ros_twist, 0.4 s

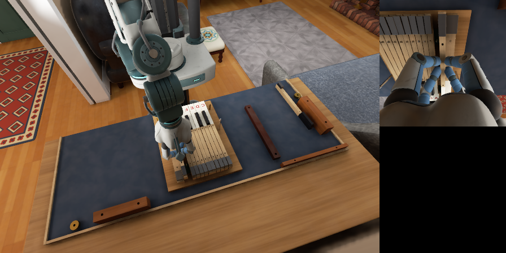R 466 -67 83, 0 0 -100, -73 -69 0, 17, tips 0 -18 156, 17 0 157, 0 18 156, -17 0 156. Base. Camera 751 -75 621, -55 11 -83, 29 96 -6

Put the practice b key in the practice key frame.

twist: {linear: {x: 0.002, y: 0.000, z: -0.019}, angular: {x: 0.00, y: 0.00, z: 0.00}}
gripper: {position: 0.002}
thumb: {thumb_x: 0.000, thumb_y: 0.000, thumb_z: 0.000}
index: {index_x: 0.000, index_y: 0.000, index_z: 0.000}
middle: {middle_x: 0.000, middle_y: 0.000, middle_z: 0.000}
ring: {ring_x: 0.000, ring_y: 0.000, ring_z: 0.000}
cmd_vel: {linear: {x: 0.000, y: 0.000}, angular: {z: 0.000}}
